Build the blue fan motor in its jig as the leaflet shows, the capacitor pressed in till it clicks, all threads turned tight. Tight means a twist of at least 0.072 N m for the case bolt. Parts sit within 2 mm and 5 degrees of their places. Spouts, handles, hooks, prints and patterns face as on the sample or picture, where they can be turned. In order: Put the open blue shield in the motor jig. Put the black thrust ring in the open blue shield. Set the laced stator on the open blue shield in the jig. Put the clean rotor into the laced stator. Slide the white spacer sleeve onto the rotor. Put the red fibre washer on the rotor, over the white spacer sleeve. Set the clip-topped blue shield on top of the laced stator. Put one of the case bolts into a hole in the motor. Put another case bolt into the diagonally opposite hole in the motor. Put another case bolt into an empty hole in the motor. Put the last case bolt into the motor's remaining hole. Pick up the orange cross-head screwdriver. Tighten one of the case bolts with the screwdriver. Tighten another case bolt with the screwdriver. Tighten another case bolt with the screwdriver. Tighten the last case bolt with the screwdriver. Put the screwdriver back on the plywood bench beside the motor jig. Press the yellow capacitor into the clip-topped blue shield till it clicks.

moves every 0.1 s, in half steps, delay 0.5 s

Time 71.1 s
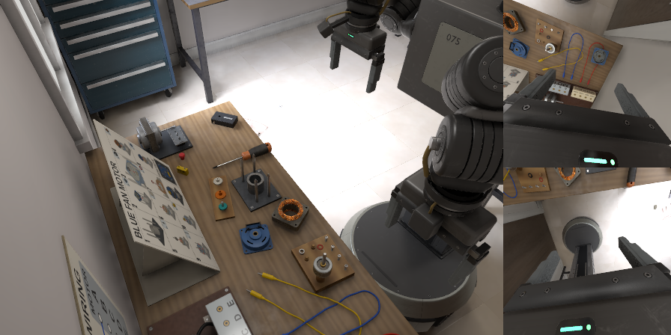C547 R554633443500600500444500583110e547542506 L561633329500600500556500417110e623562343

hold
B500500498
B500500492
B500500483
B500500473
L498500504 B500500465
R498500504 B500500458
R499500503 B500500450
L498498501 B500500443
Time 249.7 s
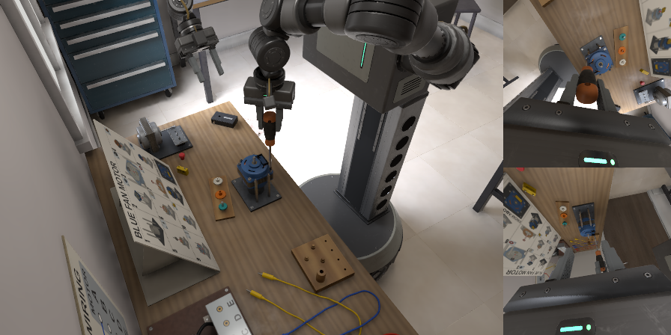C547 R465656484537573442584500554051e450600588 L505659431500600500409500542032e548565391

L500502500500608500500
L500502500500608500500e501490509
L499502498500608500500
L500502500500608500500
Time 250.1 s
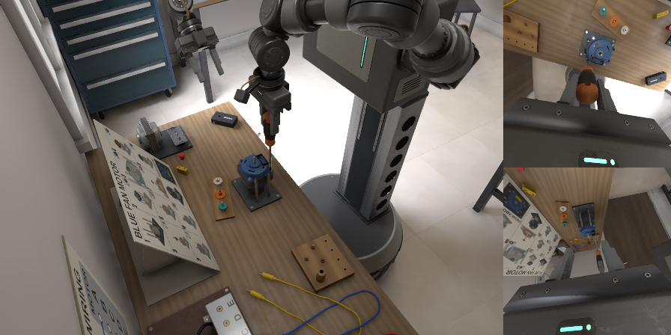C547 R465656484537573442584500554051e450600588 L505659431500600500465500594032e549563393

L500502500500606500500e503490512
L500502500500608500500
L500502500500608500500
L500502500500608500500e501490513
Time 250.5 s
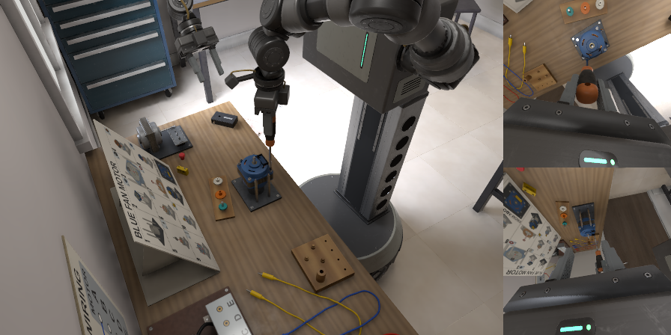C547 R465656484537573442584500554051e450600588 L505659431500600500540500592032e549561395

L500502500500608500500
L500502500500608500500
L500502500500608500500e501492513
L498502501501608497500
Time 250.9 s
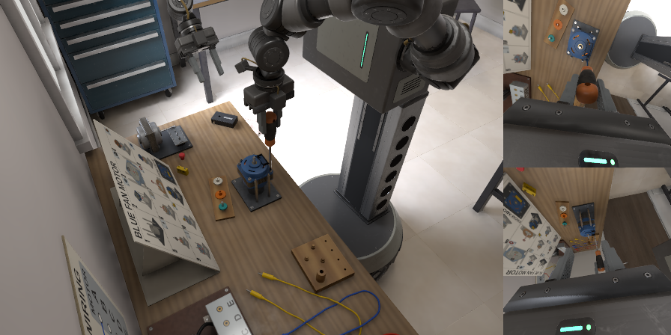C547 R465656484537573442584500554051e450600588 L505659431500600500592500538032e550559397

L500502500500600500500
L500502500500566500500
hold
hold
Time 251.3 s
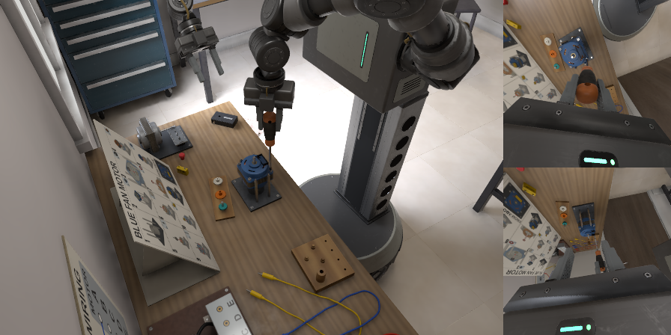C547 R465656484537573442584500554051e450600588 L505659431500600500593500463032e551556399

L500502500500500500500
hold
L500500500500500500500
L500496500500502500500
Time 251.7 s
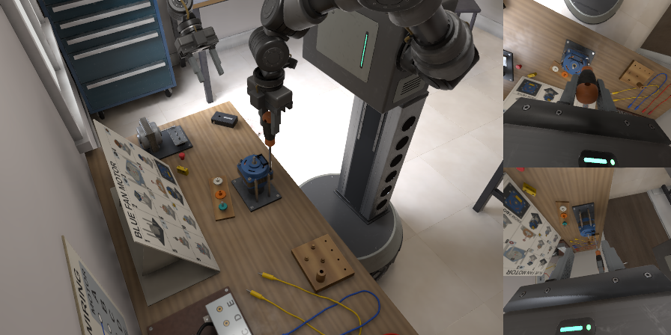C547 R465656484537573442584500554051e450600588 L505659431500600500558500418032e551555401

L500494500500478500500
L500494500500436500500e501500497
L500496500500402500500
L500498500500392500500
L500500500500392500500e497510488
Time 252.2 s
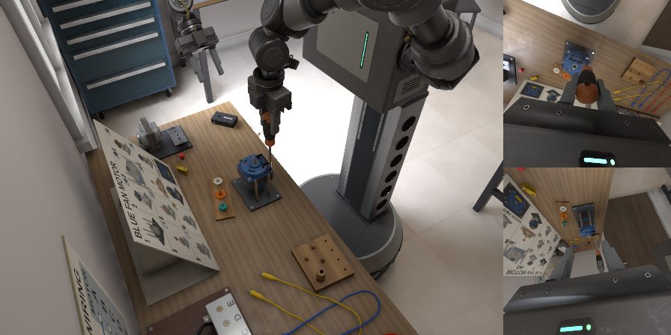C547 R465656484537573442584500554051e450600588 L505659431500600500557500418032e551555401

L502500499500390500500
L502498499501390502500
L502498499501390502500e500508488
L500500500500392500500
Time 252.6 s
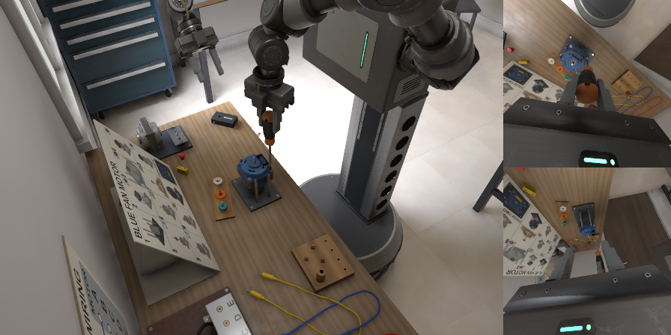C547 R465656484537573442584500554051e450600588 L505658431500600500589500454032e551556399

L500500500500390500500
L500500500500390500500
L502500499500390500500e499508494
L503498501500390500500
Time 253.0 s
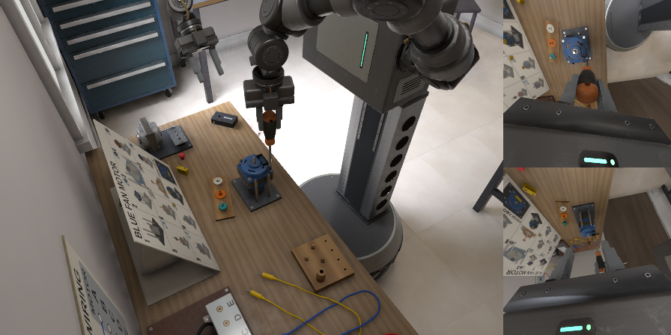C547 R465656484537573442584500554051e450600588 L505658431500600500595500530032e551559396

L503498501500392500500
L501498502500390500500
L500500500500390500500e494510494
L500500500500390500500
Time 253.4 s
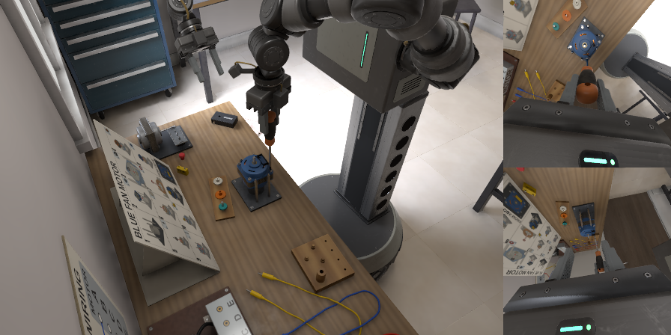C547 R465656484537573442584500554051e450600588 L505658431500600500546500589032e550561394

L500500500500390500500
L501500502500390500500e497508495
L501498502500390500500
L500498500500392500500
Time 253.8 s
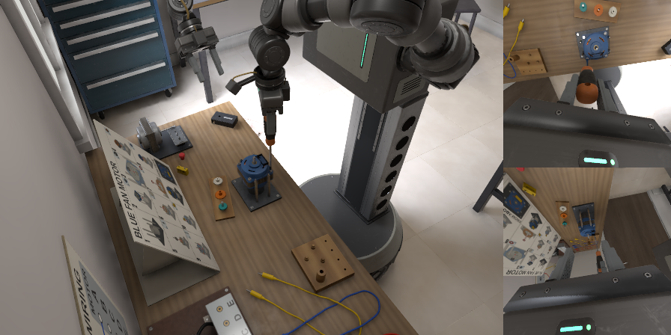C547 R465656484537573442584500554051e450600588 L505658431500600500471500596032e549563392

L500498500500390500500
L500500500500390500500e497508495
L500500500500392500500
L501500502500396500500
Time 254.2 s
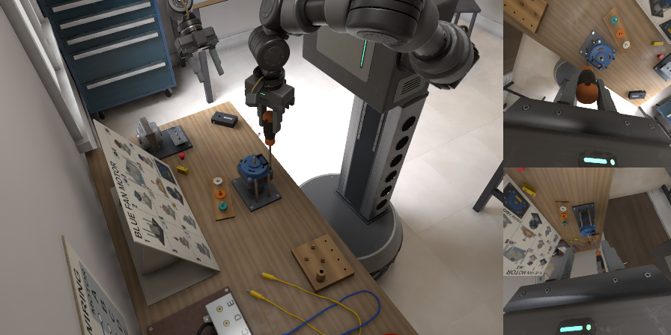C547 R465656484537573442584500554051e450600588 L505659431500600500412500547032e548565391

L501500502500406500500
L500504500500438500500e498506497
L500506500500488500500
L502504499500542500500
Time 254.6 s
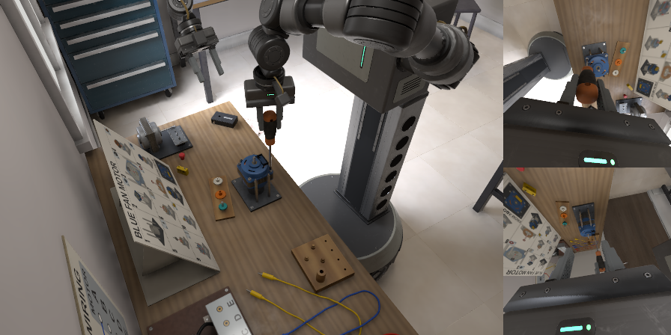C547 R465656484537573442584500554051e450600588 L505658431500600500404500471032e547567390

L502504499500584500500
L502504499502606499500e503490505
L500502500502614499500
L501502502500614500500
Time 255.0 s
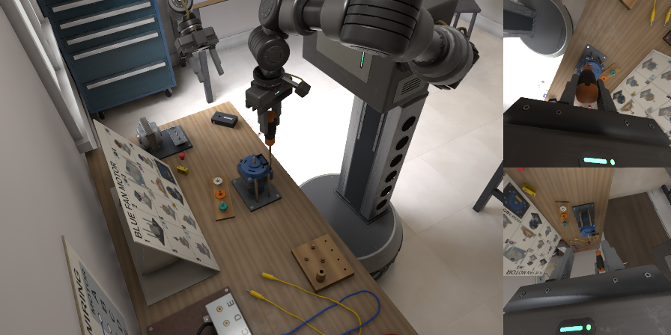C547 R465656484537573442584500554051e450600588 L505659431500600500433500426032e547569389

L501502502500614500500e502490511
L500502500500614500500
L502502499500612500500
L502502499500614500500e504490510
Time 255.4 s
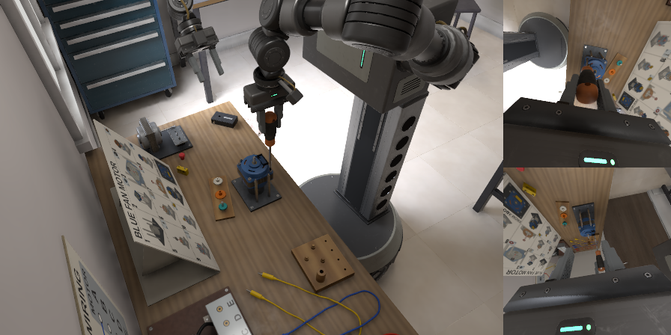C547 R465656484537573442584500554051e450599588 L505659431500600500403500475032e547567390

L500502500500614500500
L500502500499614498500
L500502500499612498500e502490511
L499502498502612499500
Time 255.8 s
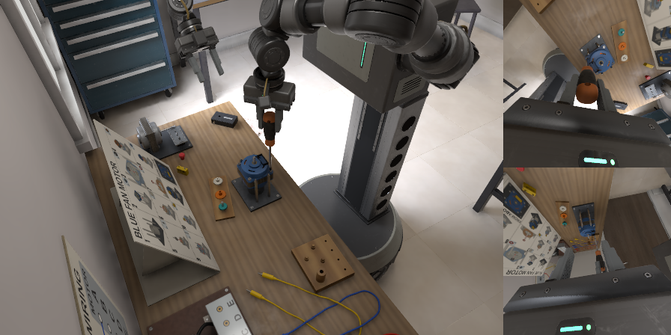C547 R465656484537573442584500554051e450600588 L505659431500600500416500554032e548565391

L500502500502614499500e504488510
L500502500500614500500
L500502500500614500500
L500502500500614500500e504490510
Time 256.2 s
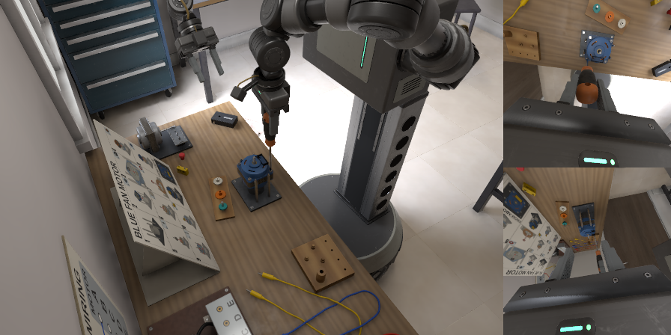C547 R465656484537573442584500554051e450600588 L505659431500600500480500598032e549563393

L500502500500614500500
L500502500500614500500
L500502500500612500500e503490512
L500502500500614500500
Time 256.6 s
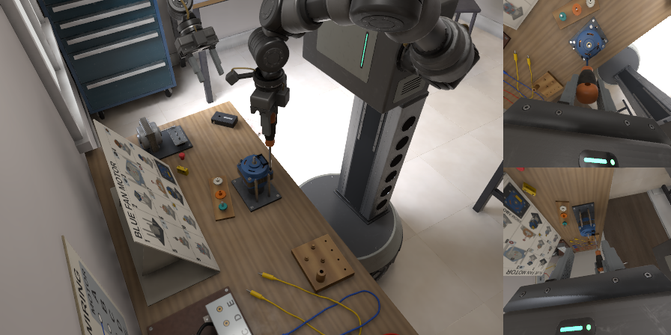C547 R465656484537573442584500554051e450600588 L505659431500600500557500582032e549561395

L500502500500614500500
L500502500500614500500e501490513
L498502501501614497500
L500502500502588499500
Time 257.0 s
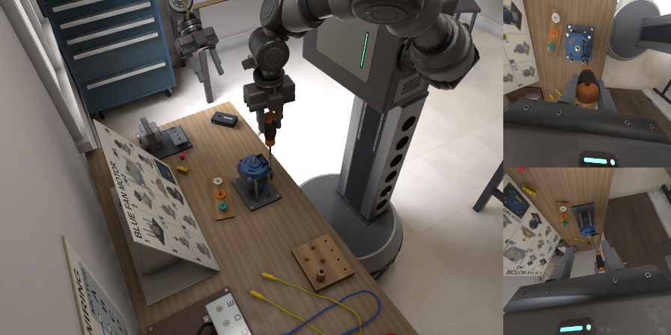C547 R465656484537573442584500554051e450600588 L505659431500600500599500515032e550558397

L500502500500546500500
hold
hold
L500498500500502500500
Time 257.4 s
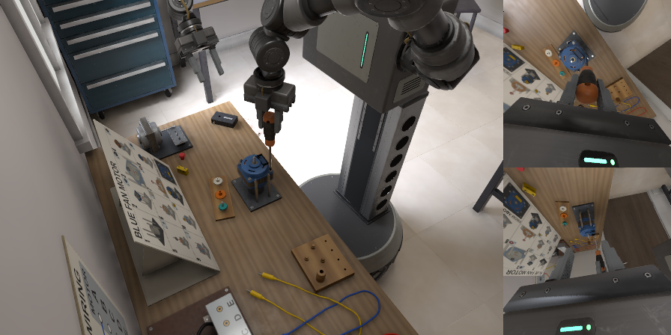C547 R465656484537573442584500554051e450600588 L505659431500600500579500439032e551556400

L500494500500496500500
L500494500500458500500
L500496500500416500500e499504494
L500498500500394500500
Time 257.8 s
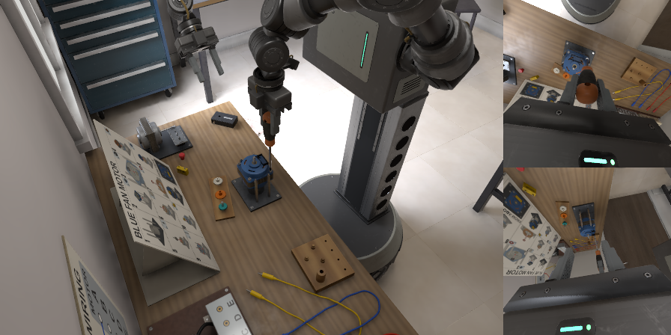C547 R465656484537573442584500554051e450600588 L505659431500600500557500418032e551555401

L500498500500390500500
L500498500500390500500e500510488
L500498500501390502500
L502500499501390502500
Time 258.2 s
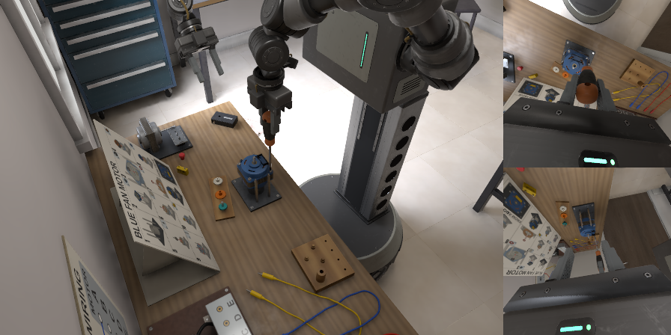C547 R465656484537573442584500554051e450600588 L505659431500600500571500430032e551556400

L502500499500392500500e496508490
L502500499500392500500
L500498500500390500500
L500500500500390500500e497510492
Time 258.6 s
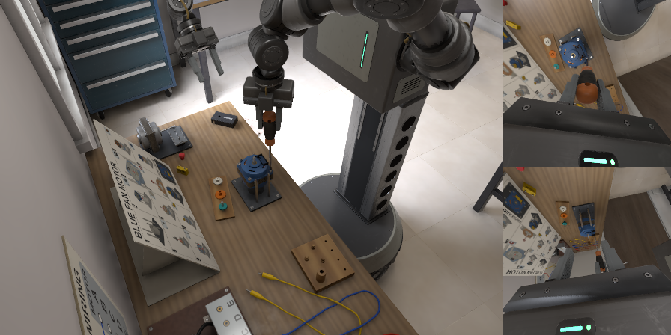C547 R465656484537573442584500554051e450600588 L505658431500600500600500501032e551558397

L500500500500390500500
L502500499500390500500
L503498501500390500500e496508490
L503498501500390500500
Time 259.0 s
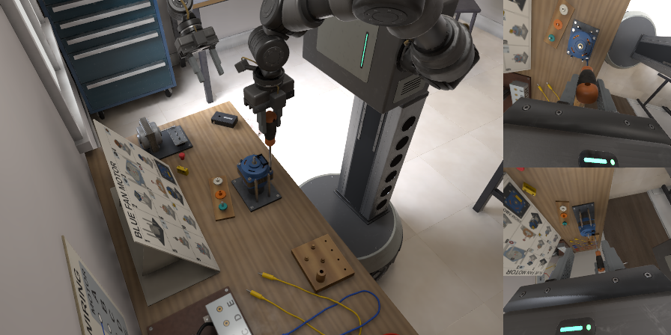C547 R465656484537573442584500554051e450600588 L505659431500600500571500571032e550560395

L501498502500390500500
L501500502500390500500e497510495
L500500500500390500500
L500500500500390500500
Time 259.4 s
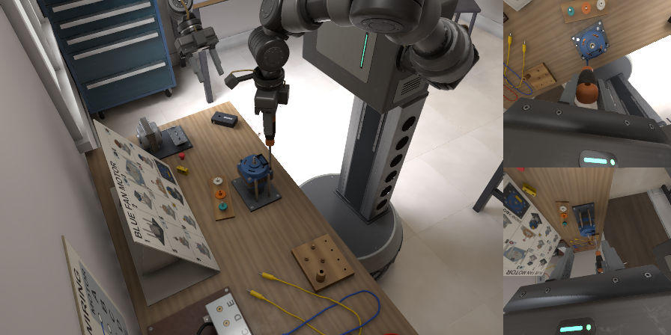C547 R465656484537573442584500554051e450600588 L505659431500600500500500600032e549563393

L500498500500390500500e496510493
L500498500500392500500
L500500500500392500500
L501500502500390500500e495508496
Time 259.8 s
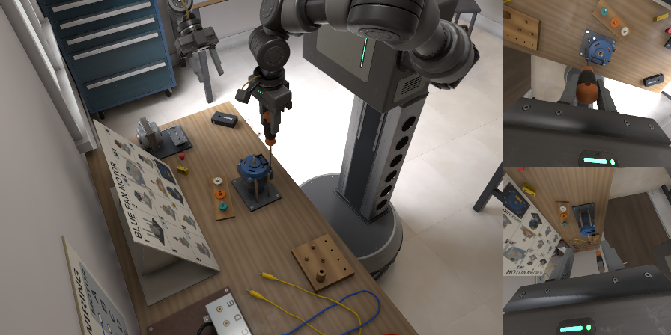C547 R465656484537573442584500554051e450600588 L505659431500600500429500571032e549565391

L501500502500392500500
L500500500500400500500
L500502500500418500500
L500504500500464500500
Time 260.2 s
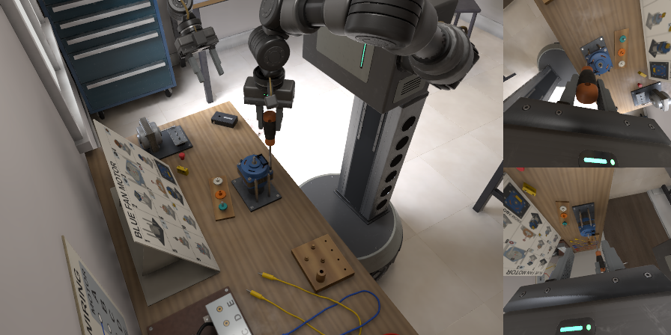C547 R465656484537573442584500554051e450600588 L505658431500600500400500501032e547567390

L501504502500514500500e499498503
L502504499500564500500
L502504499500596500500e504490507
L502502499502610499500
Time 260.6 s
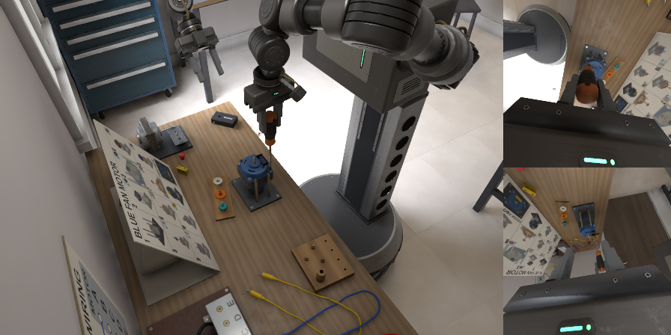C547 R465656484537573442584500554051e450600588 L505659431500600500425500434032e546569388

L500502500499614498500
L500502500499614498500e502488511
L502502499500614500500
L502502499500614500500
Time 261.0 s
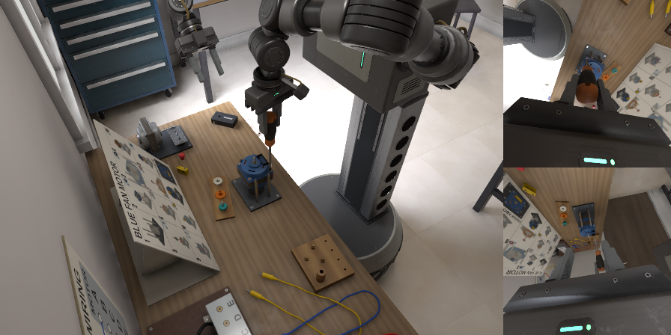C547 R465656484537573442584500554051e450600588 L505659431500600500414500449032e547568389

L502502499500614500500e502488511
L500502500499614498500
L500502500499614498500
L500502500499612498500e502490511
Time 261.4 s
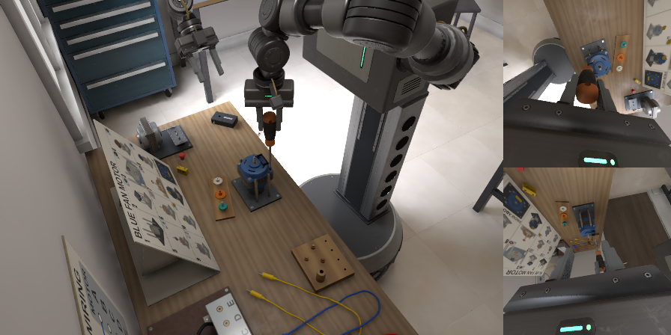C547 R465656484537573442584500554051e450600588 L505659431500600500403500526032e548566391

L502502499502614499500
L502502499500612500500
L500502500500614500500e503488512
L500502500499614498500
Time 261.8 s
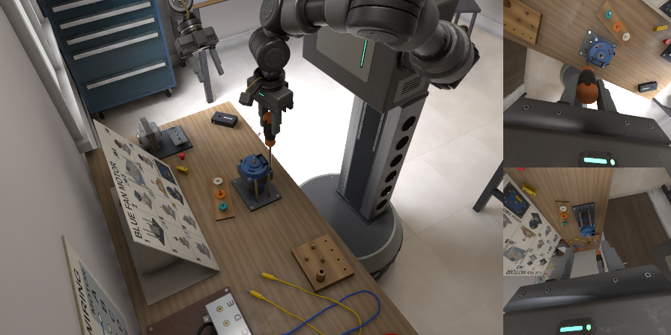C547 R465656484537573442584500554051e450600588 L505659431500600500452500588032e548564392

L500502500499614498500
L500502500500614500500e502490511
L499502498502614499500
L500502500502612499500
